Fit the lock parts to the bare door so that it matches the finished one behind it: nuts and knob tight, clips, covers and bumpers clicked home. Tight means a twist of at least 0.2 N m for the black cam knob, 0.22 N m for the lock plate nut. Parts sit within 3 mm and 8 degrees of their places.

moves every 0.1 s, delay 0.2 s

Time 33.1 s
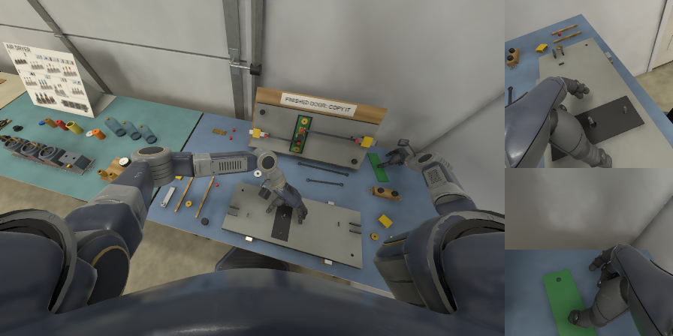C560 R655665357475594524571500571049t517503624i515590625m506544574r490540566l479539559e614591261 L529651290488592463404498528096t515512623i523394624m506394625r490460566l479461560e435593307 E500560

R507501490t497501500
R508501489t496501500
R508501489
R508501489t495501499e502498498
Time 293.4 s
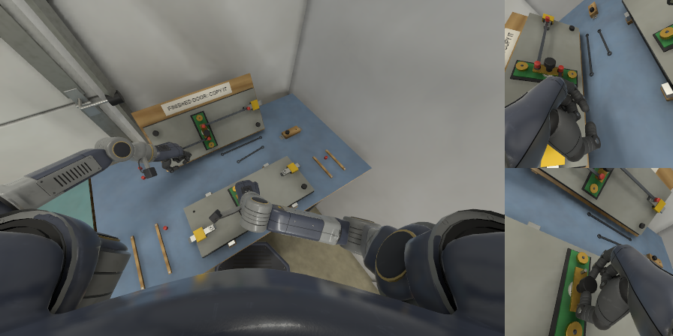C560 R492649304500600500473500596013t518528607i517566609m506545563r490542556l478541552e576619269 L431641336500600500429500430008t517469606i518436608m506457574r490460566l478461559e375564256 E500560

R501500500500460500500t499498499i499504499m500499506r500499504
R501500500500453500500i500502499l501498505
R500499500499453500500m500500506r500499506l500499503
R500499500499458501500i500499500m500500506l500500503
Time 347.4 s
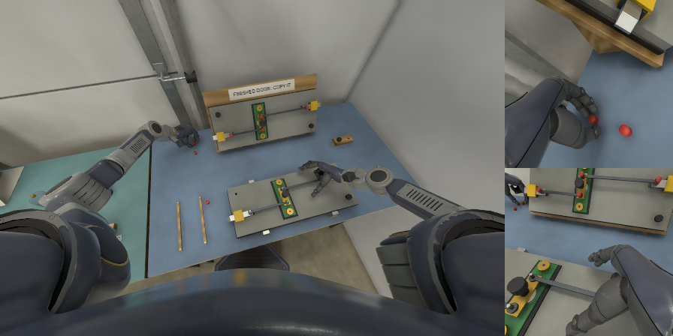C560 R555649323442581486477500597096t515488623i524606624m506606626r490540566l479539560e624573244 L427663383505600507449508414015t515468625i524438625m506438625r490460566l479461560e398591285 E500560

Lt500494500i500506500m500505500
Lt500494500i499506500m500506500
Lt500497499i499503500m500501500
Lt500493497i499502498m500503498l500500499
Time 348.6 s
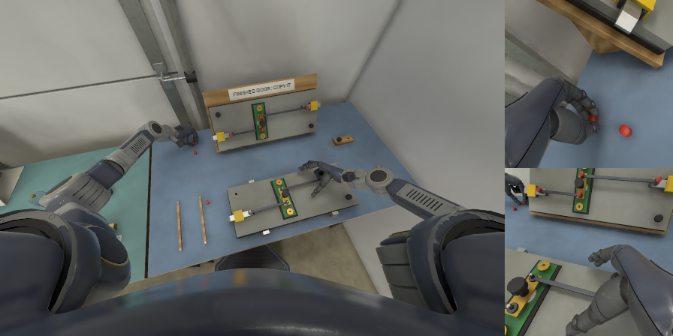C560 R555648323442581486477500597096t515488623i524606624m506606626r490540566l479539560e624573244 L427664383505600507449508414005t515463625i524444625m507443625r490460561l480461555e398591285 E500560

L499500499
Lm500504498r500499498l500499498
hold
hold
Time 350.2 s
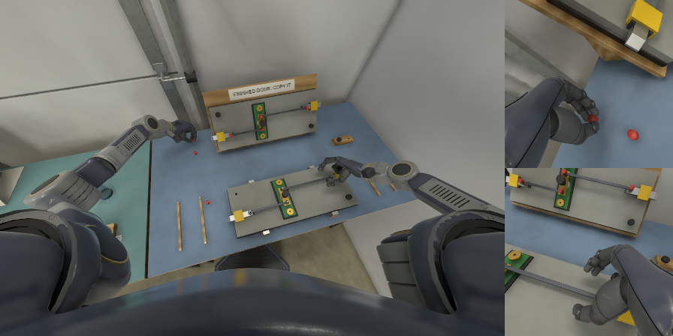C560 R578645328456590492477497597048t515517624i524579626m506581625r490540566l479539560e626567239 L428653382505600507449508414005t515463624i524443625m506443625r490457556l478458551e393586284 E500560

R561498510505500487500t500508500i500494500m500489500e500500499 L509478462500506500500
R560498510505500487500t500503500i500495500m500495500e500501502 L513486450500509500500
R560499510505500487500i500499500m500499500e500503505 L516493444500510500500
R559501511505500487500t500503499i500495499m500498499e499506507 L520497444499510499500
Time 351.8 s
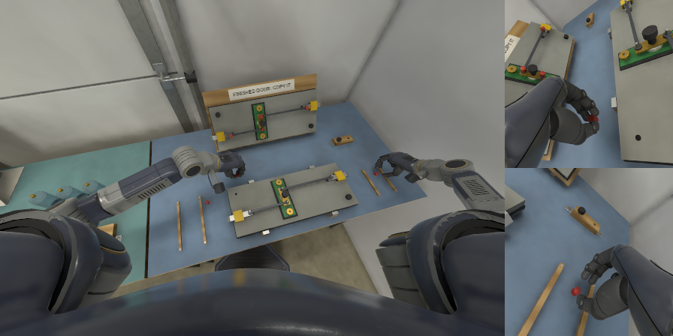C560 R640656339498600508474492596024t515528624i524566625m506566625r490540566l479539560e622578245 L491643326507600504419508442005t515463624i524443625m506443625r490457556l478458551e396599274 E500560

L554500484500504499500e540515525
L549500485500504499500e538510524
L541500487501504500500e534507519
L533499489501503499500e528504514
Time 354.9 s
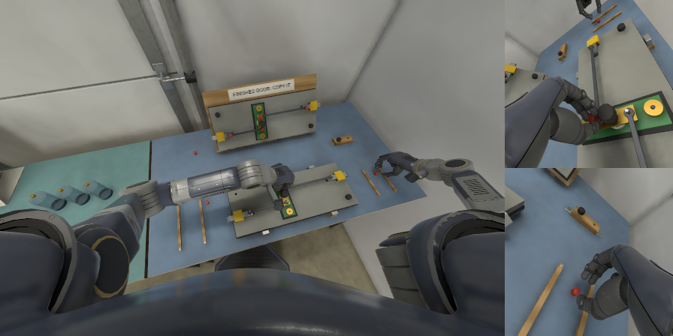C560 R639656340498600508474492596024t515528624i524566625m506566625r490540566l479539560e622578246 L528647316506600504413507451004t515463624i524444625m506443625r490457556l478458551e425608290 E500560

L499499498
L500499498
L500500499
L500500500
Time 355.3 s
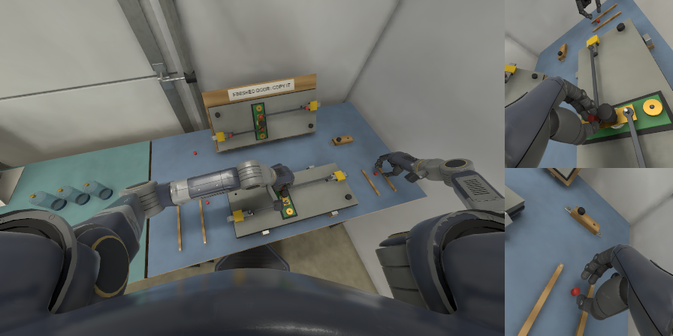C560 R639656339498600508474492596024t515528624i524566625m506566625r490540566l479539560e622578245 L528647316506600504413507451004t515463624i524443625m506443625r490457556l478458551e425608289 E500560

R499499499501500500500 L500499500
L499499500
hold
L498499499
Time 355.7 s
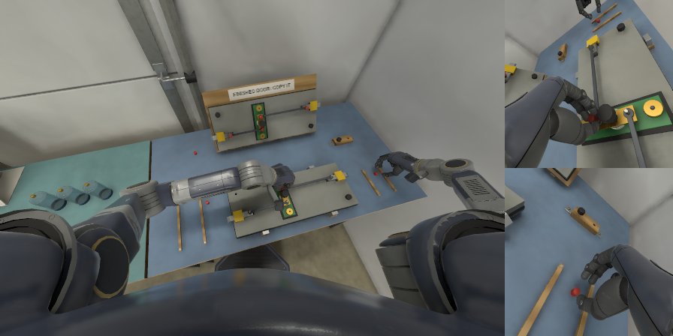C560 R639656340498600508474491596024t515528624i524566625m506566625r490540566l479539560e622578245 L529647316506600504413507451004t515463624i524444625m506443625r490457556l478458551e425608290 E500560

hold
hold
hold
L499503499
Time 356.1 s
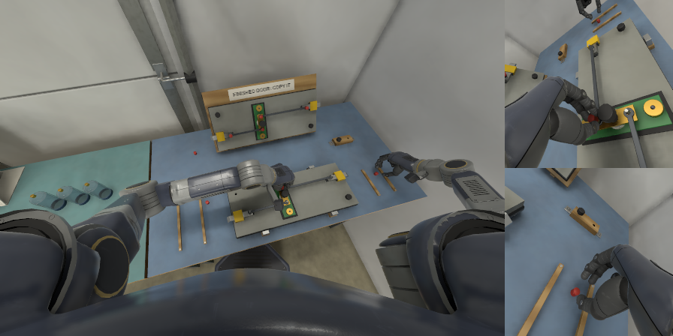C560 R639656340498600508474491596024t515528624i524566625m506566625r490540566l479539560e622578245 L528647316506600504413507451004t515463624i524443625m506443625r490457556l478458551e425608290 E500560

L499505499
L499504499
hold
hold
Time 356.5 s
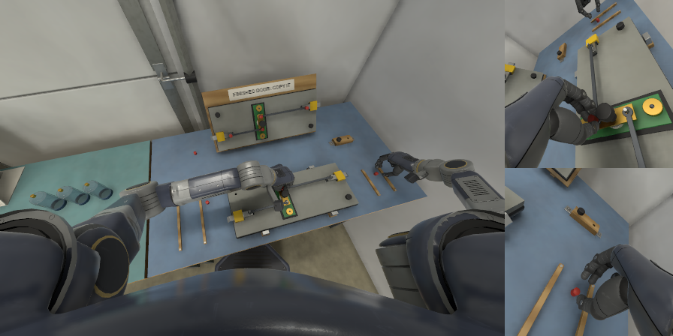C560 R639656340498600508474491596024t515528624i524566625m506566625r490540566l479539560e622578245 L528648316506600504413507451004t515463624i524444625m506443625r490457556l478458551e425609289 E500560

hold
Lt500496499i499503499m500502499
Lt501500500i500501500m500501500
Lt500502500i500498500m500498500
Lt500503500i500497500m500497500
Lt500503500i500496500m500496500
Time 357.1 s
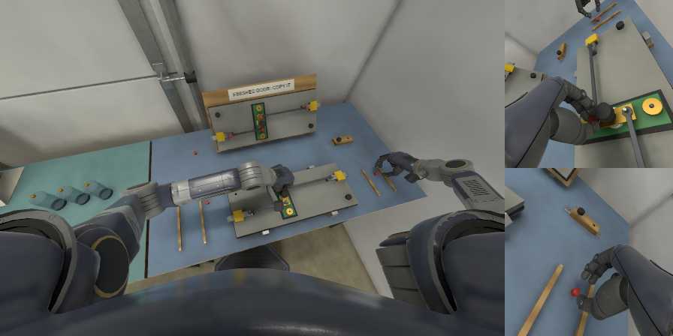C560 R639656340498600508474491596024t515528624i524566625m506566625r490540566l479539560e622578245 L528648316506600504413507451006t515464625i524443626m506443625r490457556l478458551e425609289 E500560

Lt500507500i500492500m500492500r500501502l500501501
Li500494500m500494500r500500504l500500503
Lr500501504l500501503
Lr500502507l501502506
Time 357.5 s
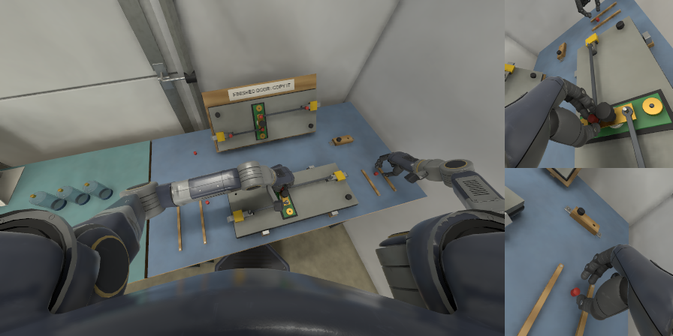C560 R639656340498600508474491596024t515528624i524566625m506566625r490540566l479539560e622578245 L528649316506600504413507451017t515469625i524437625m506437625r490458557l478459552e425609289 E500560

L499499499r500502505
Lr500501504l500500503
L499498499r500500502l500500502
L499495499r500500502
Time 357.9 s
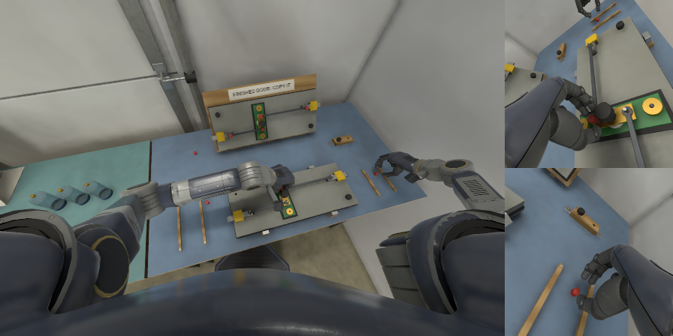C560 R639656340498600508474491596024t515528624i524566625m506566625r490540566l479539560e622578245 L528648316506600504413507451022t515472625i524435625m506434625r490460564l479461558e425609289 E500560

L499490499
L501489500
L505491502
L508494504
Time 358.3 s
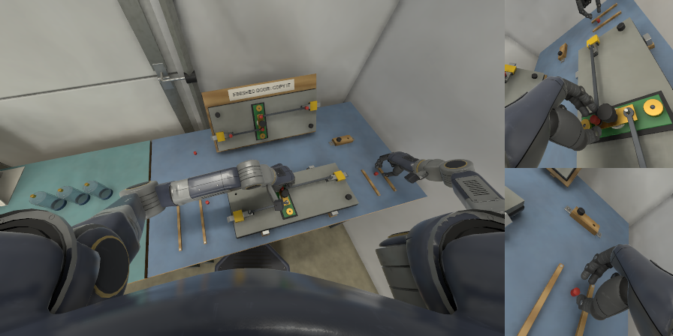C560 R639656340498600508474491596024t515528624i524566625m506566625r490540566l479539560e622578245 L528646316506600504413507451022t515472625i524435625m506434625r490460566l478461559e425608290 E500560

L509497505
L507501504
L503503501
L500506499
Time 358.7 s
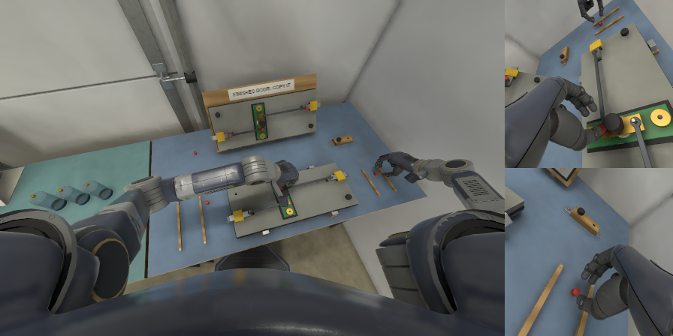C560 R639656340498600508474491596024t515528624i524566625m506566625r490540566l479539560e622578245 L532644318506600504413507451022t515472625i524435625m506434625r490460566l478461559e429607293 E500560

L499508498
L498511499e500501499
L499514500e500501499
L499515500t500501500
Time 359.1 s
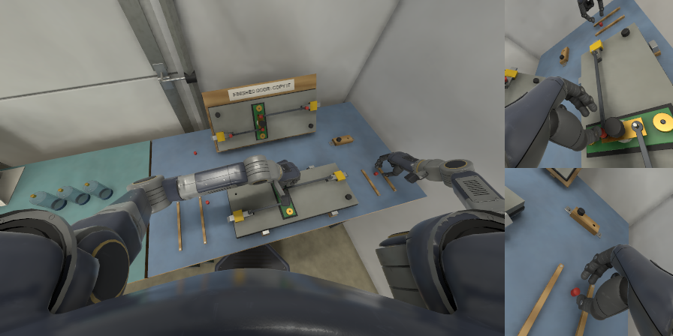C560 R639656340498600508474491596024t515528624i524566625m506566625r490540566l479539560e622578246 L533645319507600504413508451022t515471624i524435625m506434625r490460566l478461559e430607294 E500560

L499515500
L499511500t500501501
L499505500
L498500500t500502502
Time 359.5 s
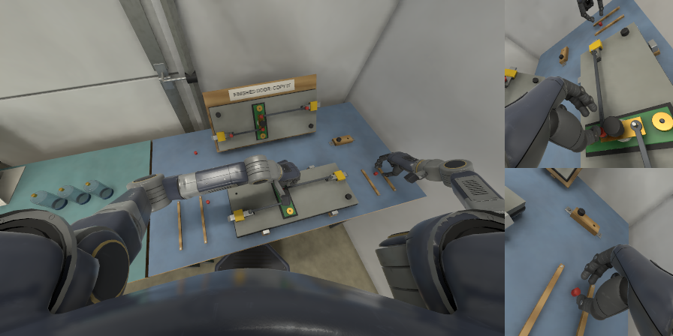C560 R640656340498600509474491596024t515528624i524566625m506566625r490540566l479539560e622579247 L533645319506600503413507451022t515471623i524435625m506434625r490460566l478461559e430606295 E500560

L497496499
L493495495
L487498491501500498500
L486503491t500499499
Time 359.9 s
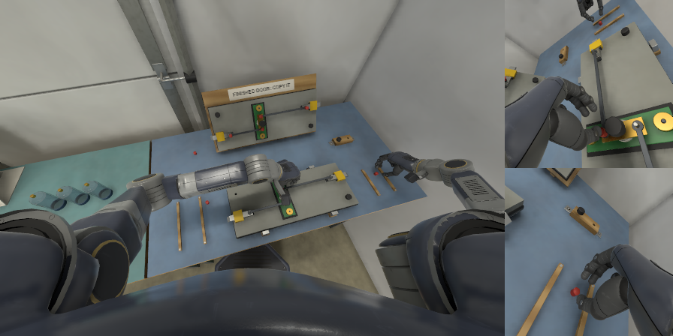C560 R639657340497600508474491596024t515528624i524566625m506566625r490540566l479539560e622578245 L532644318506600503413507451023t515473625i524435625m506434625r490460566l478461559e428606293 E500560

L492509494
L497511498
L499509500
L499505499
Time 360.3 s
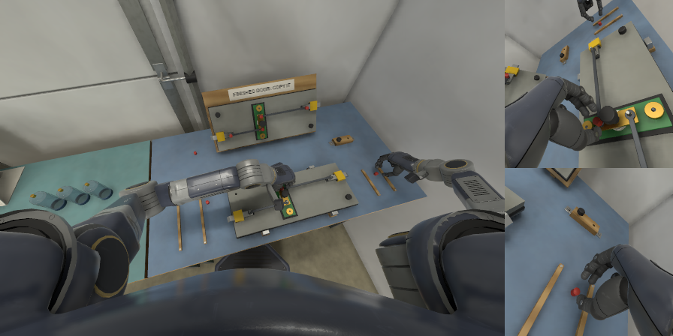C560 R640656340498600508474491596024t515528624i524566625m506566625r490540566l479539560e622578245 L528647316507600504413508451023t515472624i524435625m506434625r490460566l478461559e425609289 E500560

hold
hold
hold
hold
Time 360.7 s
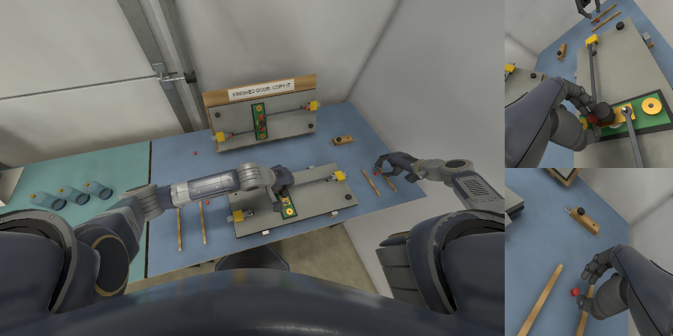C560 R639656340497600508474491596024t515528624i524566625m506566625r490540566l479539560e622578245 L528649316507600504413508451023t515472624i524435625m506434625r490460566l478461559e424609288 E500560

Lt500496500i499505500m500505500
hold
Lt500496500i500505500m500505500
Lt500496500i500505500m500505500
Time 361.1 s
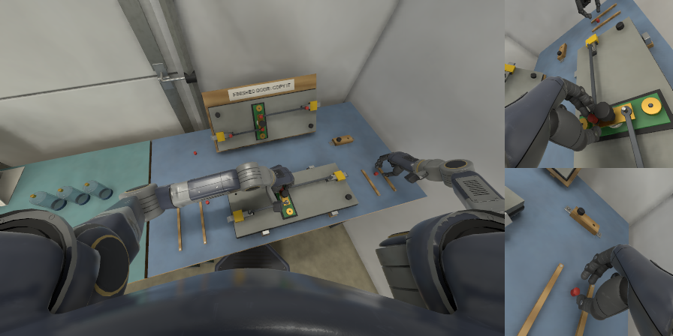C560 R639656340498600508474491596024t515528624i524566625m506566625r490540566l479539560e622578245 L528649316507600504413508451017t515470624i524438625m506438625r490460566l478461559e424609288 E500560

Lt500496500i500505500m500505500
Li500506500m500502500
Lt500496500i500500499m500499499
Lt500496500
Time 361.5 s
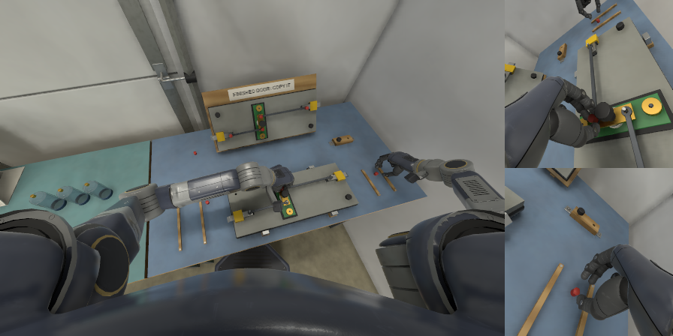C560 R639656340498600508474491596024t515528624i524566625m506566625r490540566l479539560e622578245 L528649316507600504413508451009t515465624i524442626m506441626r490460566l478461559e424609288 E500560

Lt500496500
Lt500499499i499505499m500503499
Lt500495498i499508499m500505499r500500498l501500499
Lt500492497i498510498m500507498r500500497l501500497
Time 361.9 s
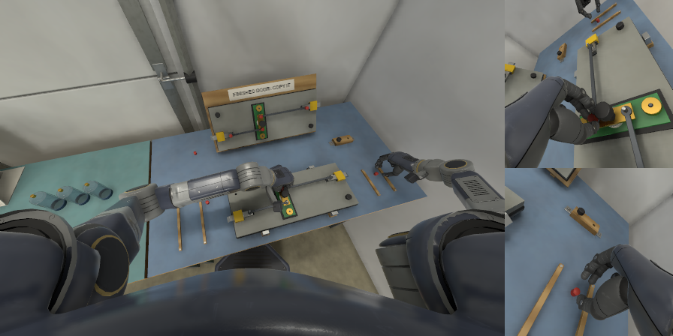C560 R639656340498600508474491596024t515528624i524566625m506566625r490540566l479539560e622578245 L528649316507600504413508451008t515463624i524440625m506440625r490460566l478461559e425609288 E500560

Lt501490497
Lt501489496r500500497
Lr500500497l500500498
Ll500500498
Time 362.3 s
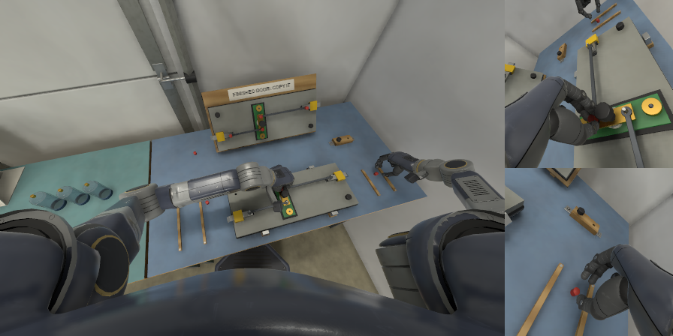C560 R639656340497600508474491596024t515528624i524566625m506566625r490540566l479539560e622578245 L528649316507600504413508451005t515462624i524443626m506442625r490460563l479461556e424609288 E500560

Lr500500497l500499498
hold
L499498499r500499497l500499498
L499497499
L499496499
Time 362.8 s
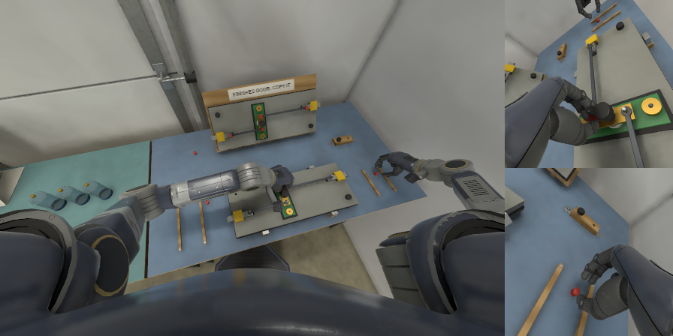C560 R639656340498600508474491596024t515528624i524566625m506566625r490540566l479539560e622578245 L528649316507600504413508451005t515462624i524443626m506442625r490460559l479459554e424609288 E500560

Lr500499498l500499498
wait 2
L498499499t500495499i499504499m500503499
L498500499t500499500i500501500m500501500r500500501l500501501
L499500499t500502500i500499500m500498500
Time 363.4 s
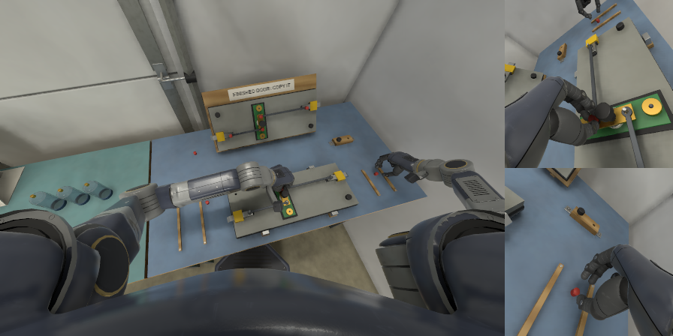C560 R639656339498600508474491596024t515528624i524566625m506566625r490540566l479539560e622578245 L528648316507600504413508451005t515462624i524443626m506442625r490458556l478458551e424609288 E500560

Lt500503500i500497500m500497500
L499498499t500504500i500496500m500496500
L498494499t500506500i500492499m500493500r500501502l500500502
L499489499m500496500l500500503e500495507
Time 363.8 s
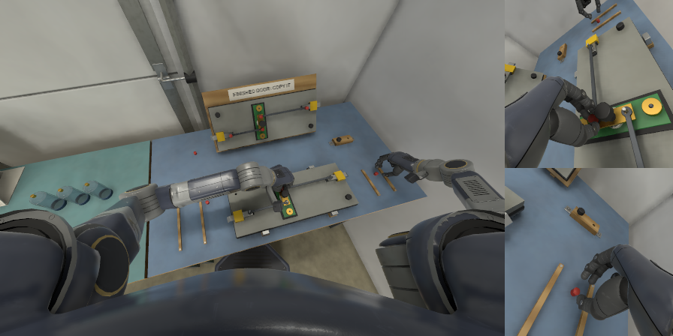C560 R639656340498600508474491596024t515528624i524566625m506566625r490540566l479539560e622578245 L528648316507600504413508451011t515466624i524440626m506439626r491458557l478459552e425609288 E500560

L499486499t500504500i500496499r500501506l500501503e500494508
L499490498i500499500l501502503e501497505
Li500501500r500501504l501502503e501499502
Ll501501503
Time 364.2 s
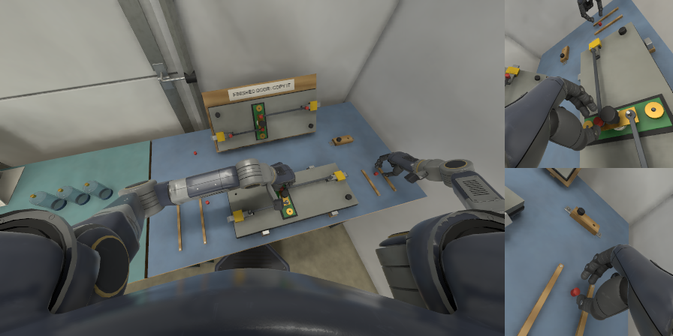C560 R639656340498600508474491596024t515528624i524566625m506566625r490540566l479539560e622578245 L528644316507600504413508451021t515471624i524434625m506435625r491460562l478460555e425608290 E500560

Lr499500502
R499500499
R499505499 Ll500500501
R500511499 Lr500500501l500500501
R500513499
